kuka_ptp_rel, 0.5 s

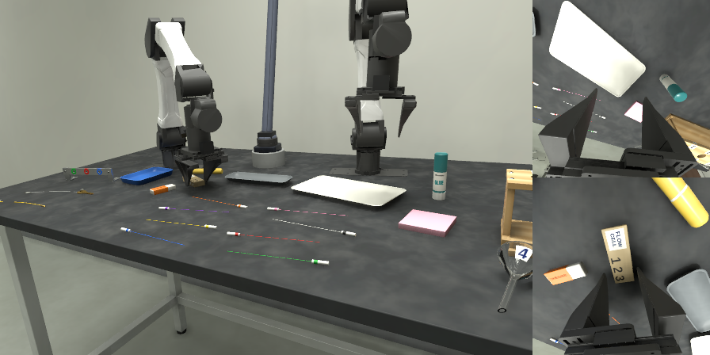R joints 47 11 117 53 90 -7, 234 -121 16, -1 -2 -100, -81 59 0, 50. L joints -12 -7 106 80 87 -10, 256 339 143, 3 -5 -100, -2 100 -5, 75. Camera 1081 385 280, -90 -33 -27, -33 94 -7

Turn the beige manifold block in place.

R: PTP_REL {A1 0.01, A2 -0.01, A3 0.01, A4 -0.18, A5 0.13, A6 -0.13}
R: GRIP(19.2)
